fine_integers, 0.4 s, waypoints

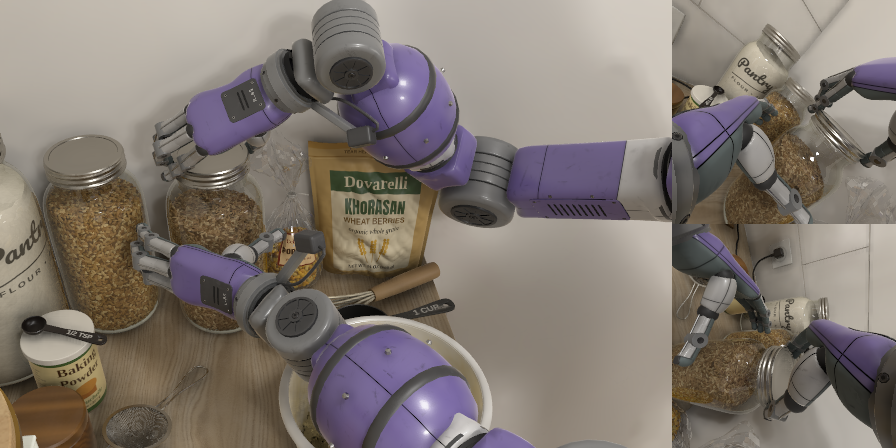R 591 -392 1152, 24 -60 -76, 93 37 0, 85, tips 14 0 124, 21 101 126, 3 97 125, -13 95 121. L 599 -345 1080, -5 -97 -22, -100 6 -5, 96, tips 15 30 112, 21 -123 113, 4 -123 114, -12 -124 111. Camera 557 304 1583, -12 -78 -61, -99 14 2
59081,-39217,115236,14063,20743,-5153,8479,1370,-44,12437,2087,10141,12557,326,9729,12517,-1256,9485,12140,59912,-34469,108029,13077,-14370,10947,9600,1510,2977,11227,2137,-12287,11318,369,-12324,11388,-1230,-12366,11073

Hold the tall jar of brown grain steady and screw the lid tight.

59121,-39300,115029,17820,18343,-6686,6962,1579,2111,12466,2070,9141,12800,397,8965,12531,-1253,9479,12138,59917,-34505,108036,13077,-14375,10945,9600,1505,2990,11275,2144,-12217,11397,361,-12327,11381,-1223,-12385,11062
